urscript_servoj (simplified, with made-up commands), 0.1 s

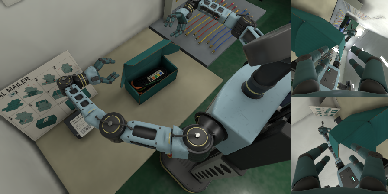R joints 67 48 -58 61 -37 90 -55, 547 -202 1065, -9 96 -28, -48 -29 -83, 53, tips 19 -35 131, 19 35 131, -19 34 131, -19 -34 131. L joints 78 38 -80 38 -18 98 -67, 569 194 1064, -16 -97 -17, 47 -23 85, 52, tips 19 34 131, 19 -34 131, -19 -34 131, -19 34 131. Torso joints 690. Base. Camera 87 436 1722, 35 -33 -88, -70 -72 -1
right: servoj([1.1633, 0.8450, -1.0051, 1.0640, -0.6428, 1.5654, -0.9515])
right: rq_move(134)
right: set_thumb([0.019, -0.035, 0.131])
right: set_index([0.019, 0.035, 0.131])
right: set_middle([-0.019, 0.034, 0.131])
right: set_ring([-0.019, -0.034, 0.131])
left: servoj([1.3663, 0.6592, -1.3982, 0.6708, -0.3219, 1.7124, -1.1768])
left: rq_move(135)
left: set_thumb([0.019, 0.034, 0.131])
left: set_index([0.019, -0.034, 0.131])
left: set_middle([-0.019, -0.034, 0.131])
left: set_ring([-0.019, 0.034, 0.131])
set_torso([0.690])
set_base([0.000, 0.000, 0.0000])

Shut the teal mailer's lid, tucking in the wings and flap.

right: servoj([1.1254, 0.8939, -1.0000, 1.1860, -0.6373, 1.4923, -0.9239])
right: rq_move(133)
right: set_middle([-0.019, 0.035, 0.131])
right: set_ring([-0.019, -0.035, 0.131])
left: servoj([1.3808, 0.6856, -1.4145, 0.7521, -0.3532, 1.6812, -1.1605])
left: rq_move(134)
left: set_index([0.019, -0.035, 0.131])
